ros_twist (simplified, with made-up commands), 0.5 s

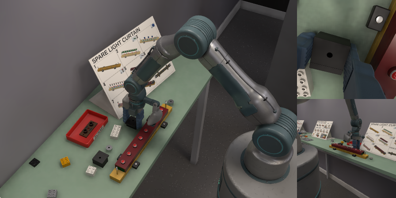R 573 -66 17, -1 0 -100, -100 8 1, 47. Base. Camera 75 899 1276, 30 -64 -71, -91 -42 0

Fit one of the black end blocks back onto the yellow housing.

twist: {linear: {x: 0.000, y: -0.001, z: 0.038}, angular: {x: 0.00, y: 0.00, z: 0.00}}
gripper: {position: 0.038}
cmd_vel: {linear: {x: 0.000, y: 0.000}, angular: {z: 0.000}}
